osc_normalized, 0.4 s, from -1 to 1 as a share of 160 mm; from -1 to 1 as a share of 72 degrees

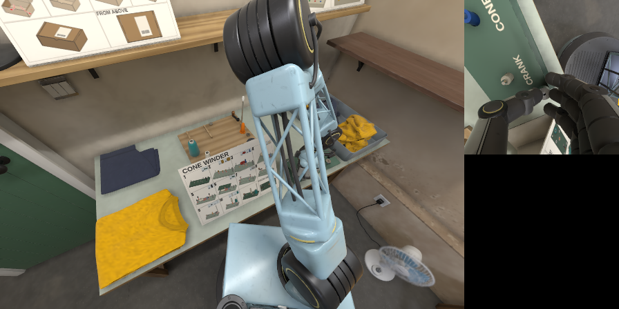R 475 -88 864, -2 0 -100, -100 -4 2, 10, tips 0 -10 171, 30 14 177, 0 23 179, -30 15 177. Base. Camera 12 210 1596, 59 5 -81, 9 -100 0

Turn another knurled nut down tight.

[0.000, 0.000, 0.000, 0.000, 0.000, 0.000, 0.59, 0.000, -0.076, 0.010, 0.000, 0.054, 0.007, 0.000, 0.060, 0.005, 0.000, 0.056, 0.006, 0.000, 0.000, 0.000]
